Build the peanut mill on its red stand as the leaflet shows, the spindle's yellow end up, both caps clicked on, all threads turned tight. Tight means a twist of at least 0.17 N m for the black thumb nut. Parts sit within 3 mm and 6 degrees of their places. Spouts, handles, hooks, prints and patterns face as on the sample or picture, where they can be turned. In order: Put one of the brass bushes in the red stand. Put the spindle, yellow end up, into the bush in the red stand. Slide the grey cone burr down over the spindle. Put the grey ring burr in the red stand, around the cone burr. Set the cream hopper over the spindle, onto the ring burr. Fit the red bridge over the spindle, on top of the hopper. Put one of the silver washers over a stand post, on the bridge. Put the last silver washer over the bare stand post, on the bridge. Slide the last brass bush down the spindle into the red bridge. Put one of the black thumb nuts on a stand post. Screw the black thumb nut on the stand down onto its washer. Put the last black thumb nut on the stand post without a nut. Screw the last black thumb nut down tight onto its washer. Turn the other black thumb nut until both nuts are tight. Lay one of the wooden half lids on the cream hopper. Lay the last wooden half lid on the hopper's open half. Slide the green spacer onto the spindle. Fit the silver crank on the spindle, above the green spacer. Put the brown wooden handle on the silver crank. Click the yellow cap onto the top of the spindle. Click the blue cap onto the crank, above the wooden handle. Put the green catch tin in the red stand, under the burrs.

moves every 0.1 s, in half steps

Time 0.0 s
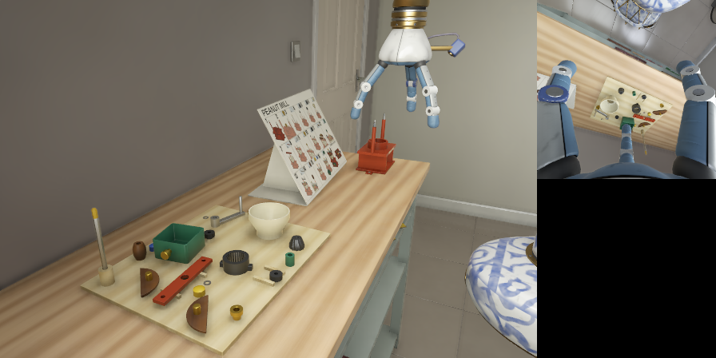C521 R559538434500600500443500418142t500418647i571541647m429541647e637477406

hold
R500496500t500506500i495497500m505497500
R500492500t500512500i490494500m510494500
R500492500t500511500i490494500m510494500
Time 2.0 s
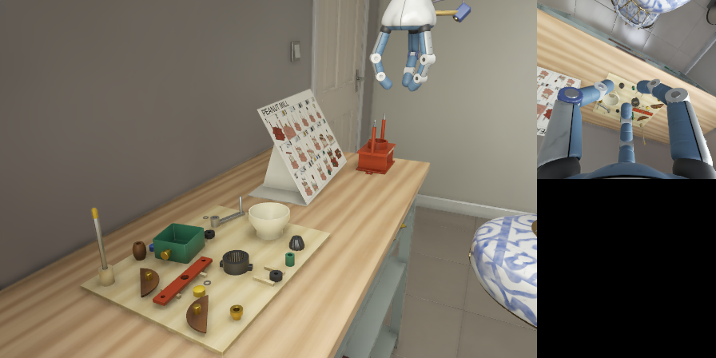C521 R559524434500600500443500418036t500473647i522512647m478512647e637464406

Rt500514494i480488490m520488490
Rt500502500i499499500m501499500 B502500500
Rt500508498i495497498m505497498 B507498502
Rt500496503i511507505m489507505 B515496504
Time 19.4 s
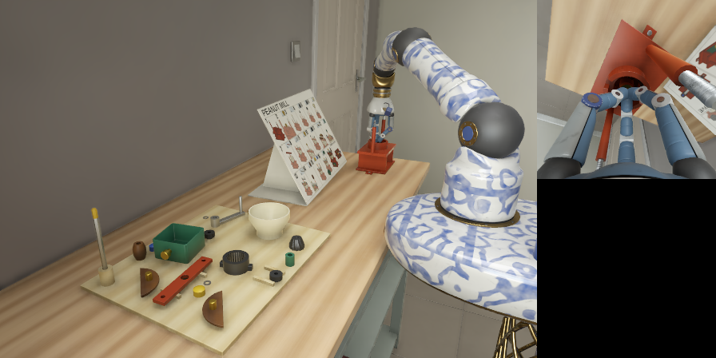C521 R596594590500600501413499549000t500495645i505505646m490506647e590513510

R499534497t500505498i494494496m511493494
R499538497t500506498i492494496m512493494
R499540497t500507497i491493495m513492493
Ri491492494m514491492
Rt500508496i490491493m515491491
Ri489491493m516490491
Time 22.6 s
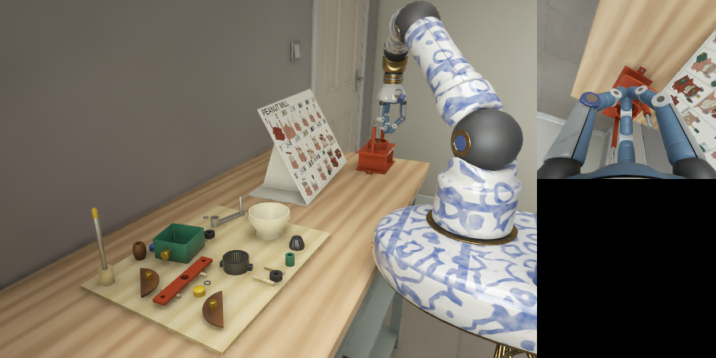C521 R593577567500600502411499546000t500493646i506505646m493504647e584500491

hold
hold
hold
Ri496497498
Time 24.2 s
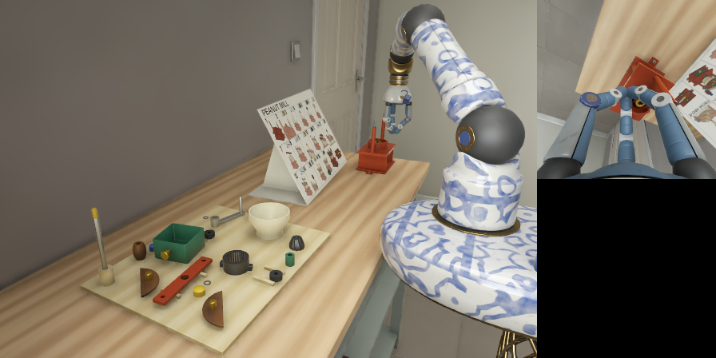C521 R605582573500600500413500549000t500493646i506504646m493504647e590500495

R503498499 B489500500
B494501500
B499506500
B501515500
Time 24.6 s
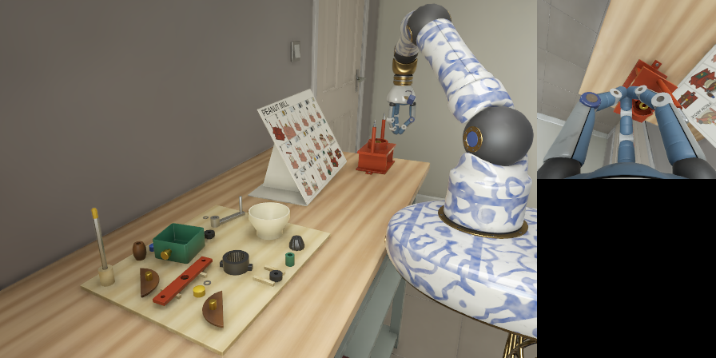C521 R606582571500600500413500549000t500493646i506504646m493504647e592500493

B500524500
Rm505498498 B500533500
B500540500
B500546500
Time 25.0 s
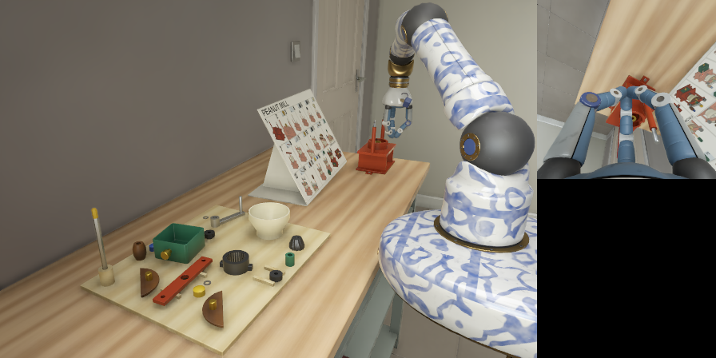C521 R598581557500600500413500549000t500493646i507504646m493504647e585500481

Rt500502498m505498497 B500551500
B500554500
B500556500
Rt500503499 B500557500
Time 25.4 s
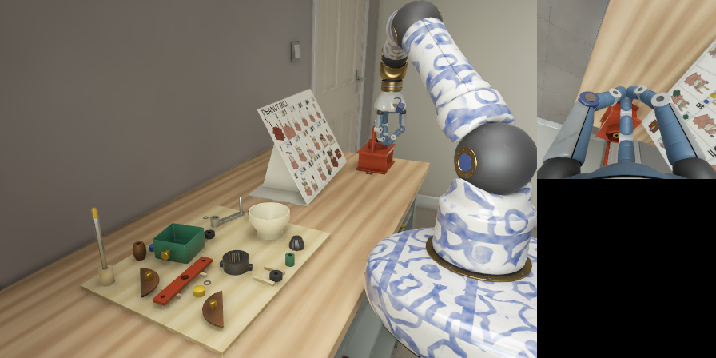C521 R586581536500600500413500549000t500492646i506504646m493503647e574500461

Ri496497498 B499555500
B499551500
B500545500
B500540500
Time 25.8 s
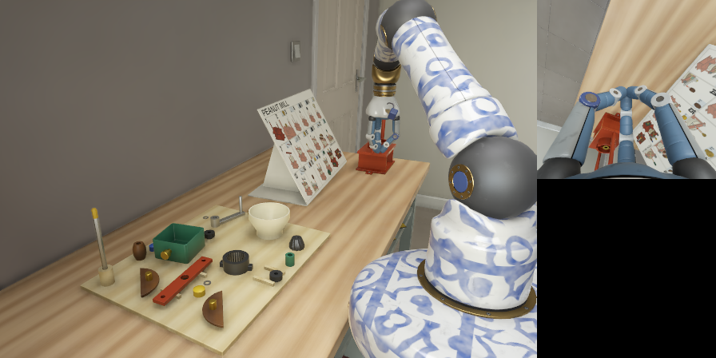C521 R576581517500600500413500549000t500492646i506504646m493503647e562500441

B500533500
B500524500
B500516500
hold
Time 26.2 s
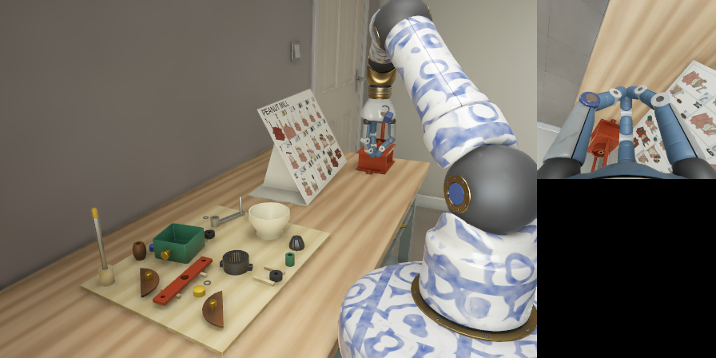C521 R571581509500600500413500549000t500492646i506504646m493503647e557500431

hold
hold
hold
hold
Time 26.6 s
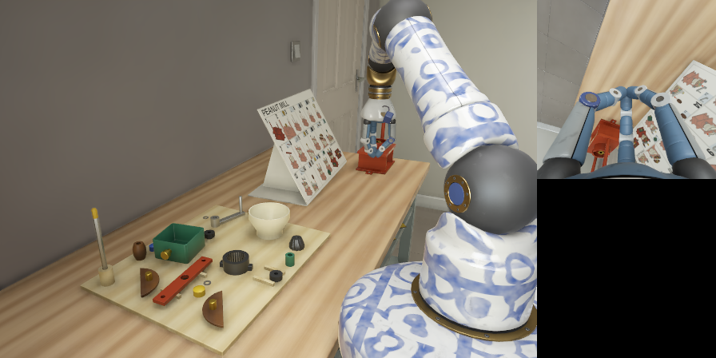C521 R571581509500600500413500549000t500492646i506504646m493503647e557500431

R497490497t500502499i497498498m504499498
R489480494t500495500i503501499m498502499
R470470483t500489500i509505500m491506500
R452466469t500487500i511506500m490507500
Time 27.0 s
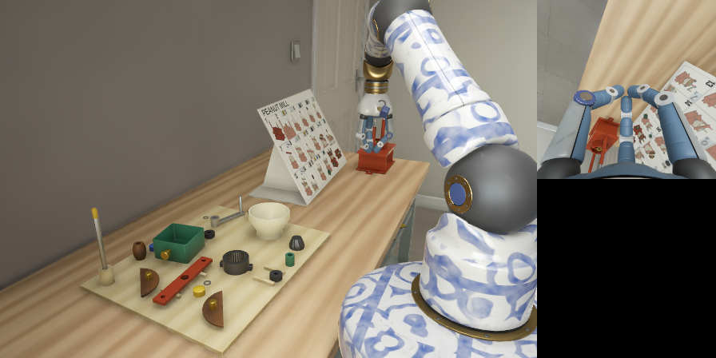C521 R567577507500600500413500549011t500485646i511506646m489507646e555497429

R433466456499500502500
R419466448t500496500
R410470445501500503500
R408474442
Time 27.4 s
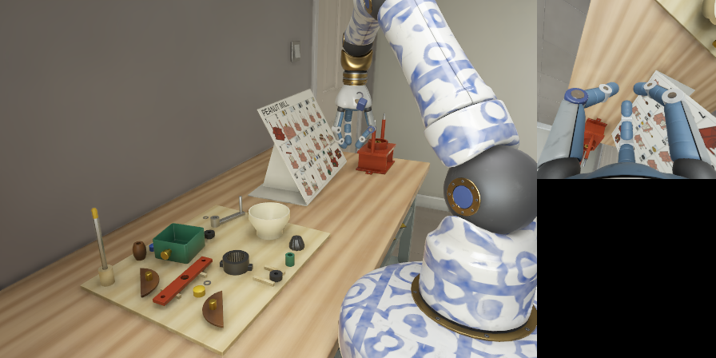C521 R548570495498600501413498549025t500479646i518510646m483511647e548487417

R408478442499500502500t500501500
R410480445
R408482442499500502500m500499500
R410484443499500504500
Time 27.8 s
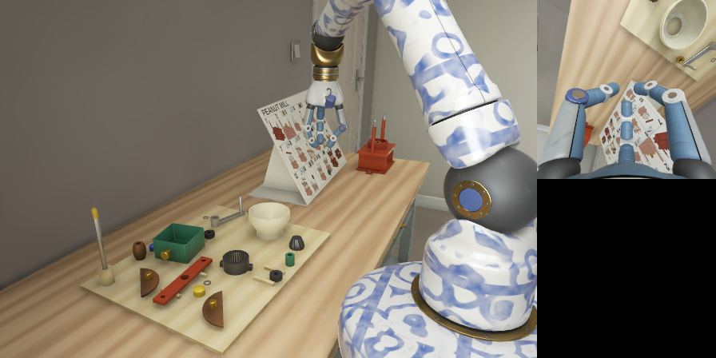C521 R528565483497600502413497550025t500480646i518510646m482510647e543480405

R408484444
R408486444499500502500
R408486442e476490461
R408486442499500502500e475494463
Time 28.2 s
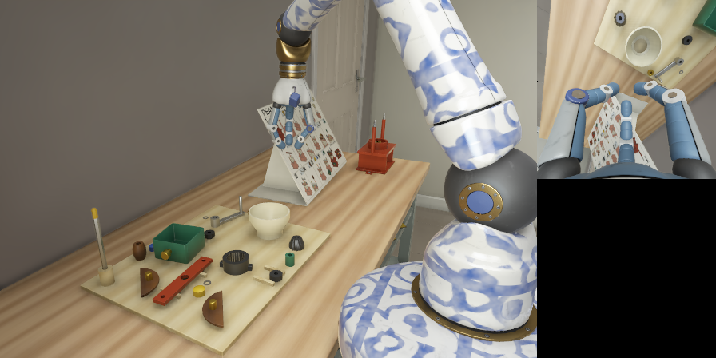C521 R507562470496600502413496550025t500480646i518510646m483510646e538477396

R408488444
R408490444499500502500
R406492442500500504500
R406492442
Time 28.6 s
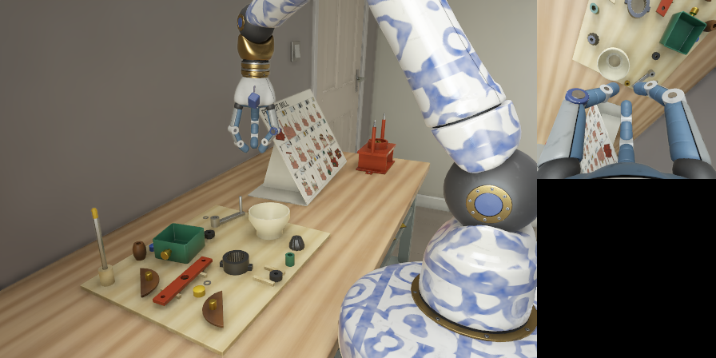C521 R489560459495600502413495550025t500480646i518510646m483510646e533477390

R408492444
R408494444
R408494444501500503500
R406494442
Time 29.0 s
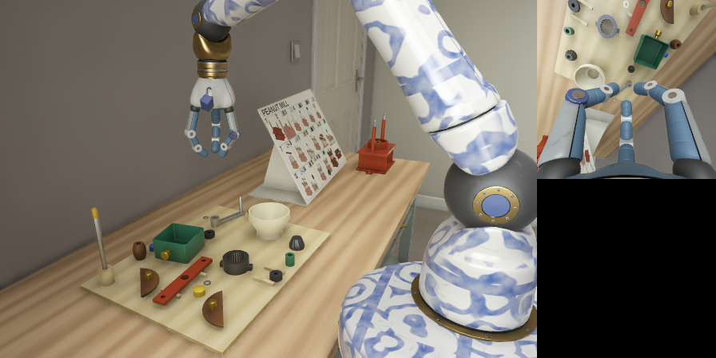C521 R466559445494600503413494550025t500480646i518510646m483510646e526479386

R408496442500500504500
R408498444
R406498444
R408500444
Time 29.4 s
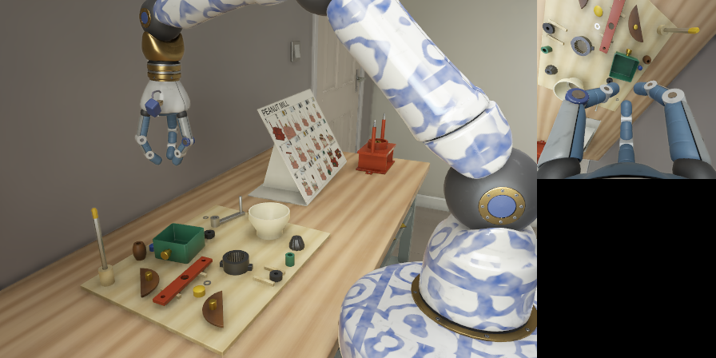C521 R445558432493600503414493550025t500480646i518510646m483510646e517484383

R408504444501498503500
R406506444500498504500
R411510446500500504500
R416512450
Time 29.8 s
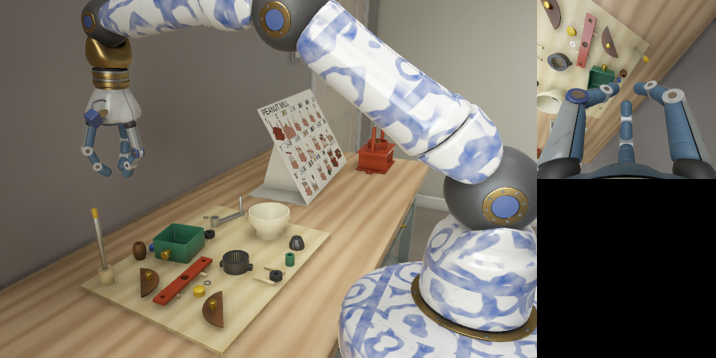C521 R427560422492600503413491549025t500480646i518510646m483510646e505495382

R431516457
R450520469
R466528477
R478534485501500503500
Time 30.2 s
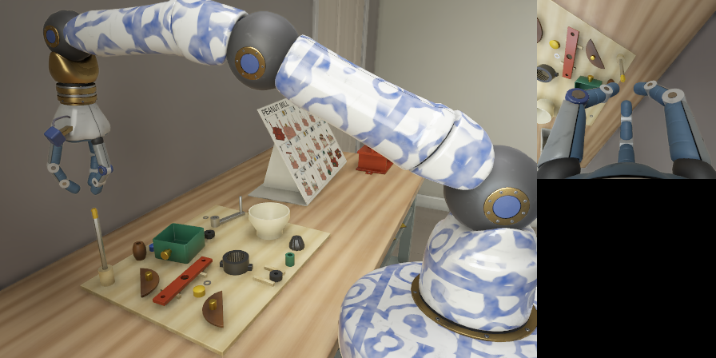C521 R415566413491600503413491549025t500480646i518510646m483510646e497507381

R487530495
R494522500499500502500
hold
R500502500
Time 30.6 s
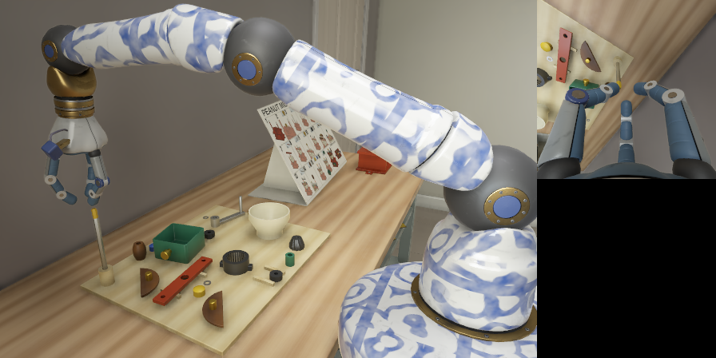C521 R414570413490599503414490549025t500480646i518510646m483510646e496509381

R500500500
hold
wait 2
R506506502
R513514505
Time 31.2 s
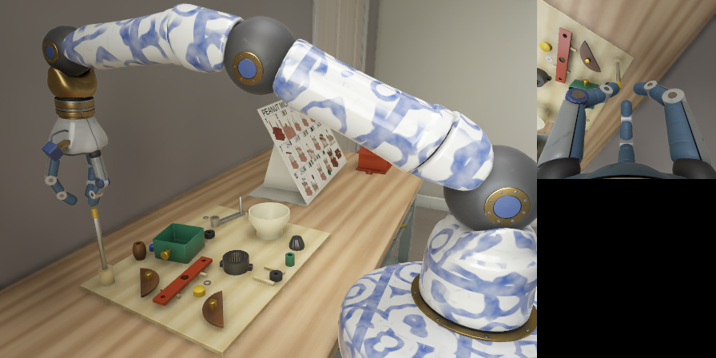C521 R414570413490599503414490549025t500480646i518510646m483510646e496508381

R514526503
R512538502502498501500e503488486
R506538502e499498487
R504534501e496502494
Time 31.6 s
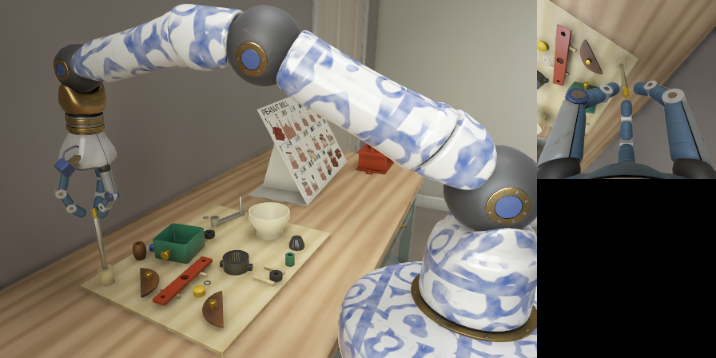C521 R416578414490599504413489548025t500480646i518510646m483510646e497506379

R502524501
R500514500
R500506500
hold
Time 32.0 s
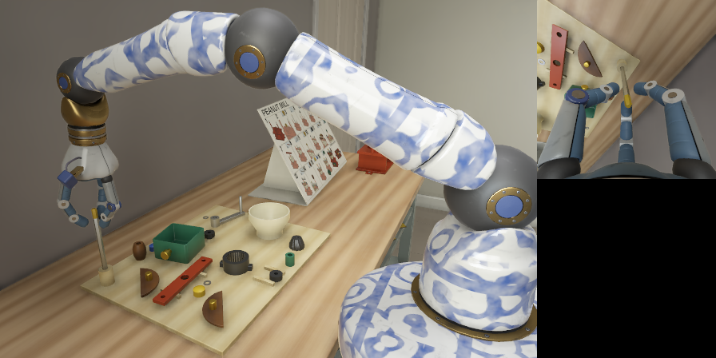C521 R416581414490599504413489548025t500480646i518510646m483510646e496506378

Rt500502500i498499500m502499500
Rt500504500i496498500m504498500
Rm504498500
Rt500504500i496498500m504498500
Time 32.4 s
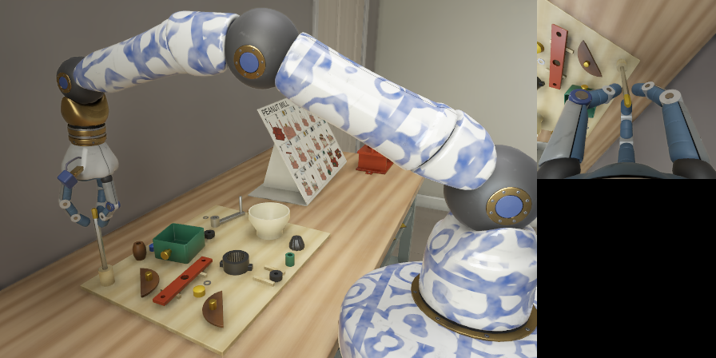C521 R416581414490599504413489548017t500483646i515509646m486508647e497506378

Rt500504500i496498500m504498500
Rt500504500i496498500m504498500
Rt500504500i496498500m504497500
Rt500504500i496498500m505497500
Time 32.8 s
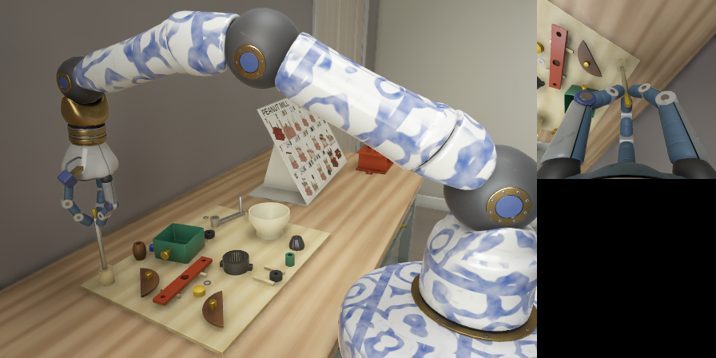C521 R416581414490599504413489548008t500488646i510506647m490506647e497506378

Rt500504500i496497500m505497500
Rt500502499i497498498m504498498
Rt500507495i490494493m511494492
Rt500513492i483490488m518490487
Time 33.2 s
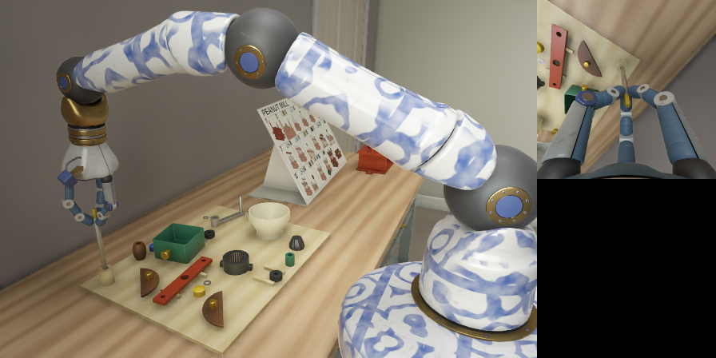C521 R416581414490599504413489548004t500490646i509505646m492504646e497506378

Rt500515492i481489487m520489486
R500494500m519490487
R500486500
R502474501i483489488
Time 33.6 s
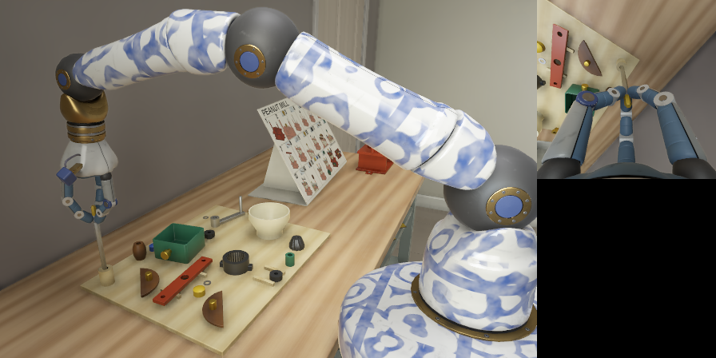C521 R416579414490599504413489548003t500491646i508505646m492504646e497506379

R502466501
R500458500
R500456500
R500466500
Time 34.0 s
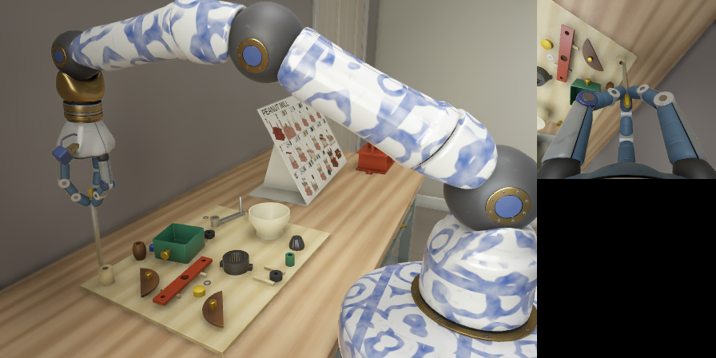C521 R416571414490599504413489548003t500491646i508505646m492504646e498504379

R500478500
hold
hold
hold
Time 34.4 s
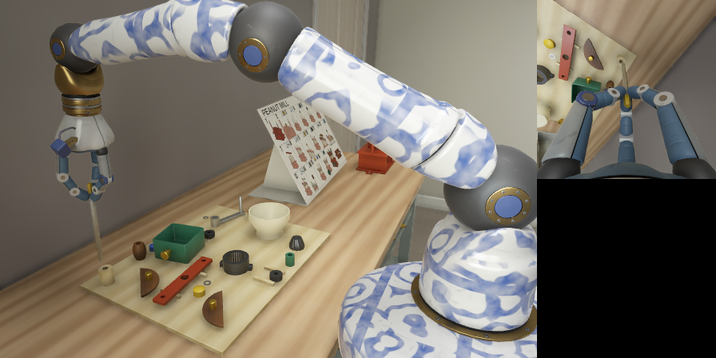C521 R416569414490599504413489548003t500491646i508505646m492504646e498504379

R500488500
R502480501
R502486501
hold
